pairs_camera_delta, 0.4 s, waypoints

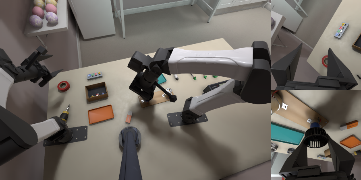R 61 20 622, -25 37 90, -44 78 -44, 59. L -376 -127 594, 20 -33 92, 54 82 18, 75. Camera 628, 0 -50 -87

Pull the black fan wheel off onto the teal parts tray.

R: position x=-13 y=-11 z=-7 rotation rx=+1.4 ry=-2.2 rz=+1.3 grip=-10
